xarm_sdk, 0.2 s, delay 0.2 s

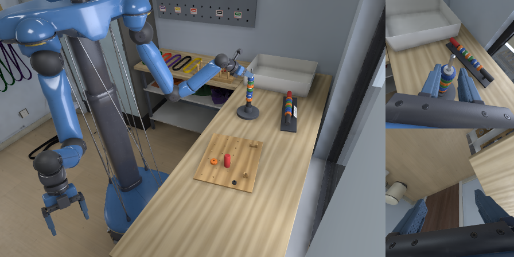R 548 -416 242, 35 -15 -93, 3 99 -15, 94. L 341 710 290, 17 80 -58, 98 -21 0, 34. Base. Camera 1205 -366 1003, -62 47 -63, 64 77 -6
right.set_servo_cartesian([548.4, -416.3, 241.6, -170.9, 20.3, -178.4])
right.set_gripper_position(850)
left.set_servo_cartesian([340.9, 710.1, 290.1, 179.8, -54.8, 77.9])
left.set_gripper_position(310)
base.move(0.0, 0.0, 0.0)

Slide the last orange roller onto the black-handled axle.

right.set_servo_cartesian([548.2, -417.1, 241.3, -171.0, 20.3, -178.4])
left.set_servo_cartesian([357.2, 623.4, 272.2, 179.8, -53.4, 78.2])
left.set_gripper_position(428)
base.move(0.0, -0.1, 0.0)
